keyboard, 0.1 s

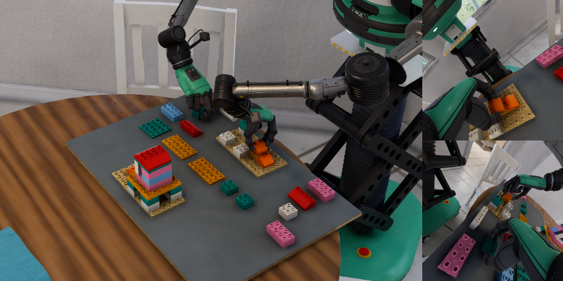R -21 1129 1574, 0 100 0, 63 0 -78, 34, tips 15 22 124, 24 71 125, 7 70 125, -10 41 66, -22 39 60. L 133 1102 1389, 0 100 0, -82 0 -57, 27, tips 15 -25 124, 24 -67 125, 6 -67 125, -10 -43 56, -22 -42 51. Base. Camera 1162, 1 62 79, 100 -1 0

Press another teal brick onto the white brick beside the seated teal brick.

R> f1 s1 x6 thumb 0 2 0 index 0 -3 0 L> x15 thumb 1 -2 -1 index 0 2 0 middle 0 2 -1
